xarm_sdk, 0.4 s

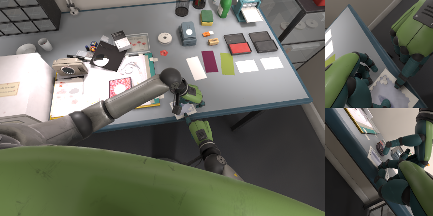R 352 -72 -21, 50 2 -87, 71 57 42, 0, tips 32 78 94, 29 110 121, 6 40 64, -10 38 59, -22 37 55. L 419 -31 23, -1 8 -100, -27 96 8, 41, tips 15 -8 117, 15 -86 118, 6 -44 74, -10 -41 66, -21 -39 59. Camera 107 14 681, 39 9 -92, 23 -97 0
right.set_servo_cartesian([351.9, -72.1, -21.2, 154.3, 15.7, 121.2])
right.set_gripper_position(0)
right.move_thumb(32.4, 78.3, 94.2)
right.move_index(28.9, 109.6, 121.4)
right.move_middle(5.7, 40.2, 63.6)
right.move_ring(-10.0, 37.9, 59.0)
right.move_little(-22.3, 37.4, 55.0)
left.set_servo_cartesian([419.1, -30.9, 23.0, 175.6, 0.6, -164.5])
left.set_gripper_position(365)
left.move_thumb(14.8, -8.4, 117.4)
left.move_index(15.2, -85.5, 118.2)
left.move_middle(6.0, -43.8, 74.1)
left.move_ring(-9.9, -40.7, 66.1)
left.move_little(-21.3, -38.8, 59.5)

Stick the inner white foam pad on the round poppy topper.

right.set_servo_cartesian([350.4, -74.0, -29.0, 156.2, 16.3, 121.7])
right.move_thumb(32.3, 78.2, 94.1)
right.move_index(30.1, 94.4, 125.9)
right.move_middle(5.7, 40.2, 63.5)
right.move_ring(-10.0, 38.0, 59.0)
right.move_little(-21.7, 37.7, 55.7)
left.set_servo_cartesian([419.4, -30.9, 22.9, 175.6, 0.6, -164.5])
left.set_gripper_position(370)
left.move_thumb(14.9, -8.3, 117.4)
left.move_index(14.5, -85.8, 118.3)
left.move_middle(5.7, -43.0, 74.7)
left.move_ring(-10.0, -40.9, 66.1)
left.move_little(-20.6, -38.6, 59.4)
